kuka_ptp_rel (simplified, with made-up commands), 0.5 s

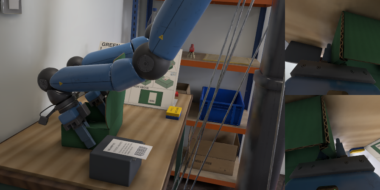R joints -21 31 42 6 -108 -167, 426 -61 45, -58 -11 -81, 15 -99 3, 24. L joints -5 19 61 7 -113 -166, 407 163 39, -57 -6 -82, 14 -99 -2, 13. Torso joints 785. Base. Camera 85 902 437, 21 -93 -28, -97 -24 7

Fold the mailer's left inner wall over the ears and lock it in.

R: PTP_REL {A1 -0.52, A2 0.87, A3 -1.93, A4 -0.92, A5 0.42, A6 1.31}
R: GRIP(0.0)
L: PTP_REL {A1 0.05, A2 0.03, A3 -0.08, A4 -0.01, A5 0.05, A6 -0.07}
L: GRIP(3.7)
